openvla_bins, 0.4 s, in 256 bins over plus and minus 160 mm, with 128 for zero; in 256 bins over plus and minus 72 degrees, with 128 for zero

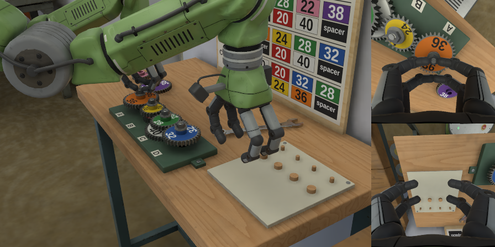R 96 41 677, 7 88 47, -47 -39 79, 55, tips 19 -35 135, 18 35 135, -18 35 135, -18 -35 135. L -108 -88 1045, 7 88 47, -87 -18 47, 11, tips 18 14 130, 18 -13 130, -18 -4 126, -18 7 127. Base. Camera 466, -7 -88 -47

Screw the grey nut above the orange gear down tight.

128 128 128 128 128 128 111 128 128 128 128 128 128 128 128 128 128 128 128 133 132 119 134 203 167 0 128 132 131 128 122 133 128 123 133 128 134 133 128 128 128
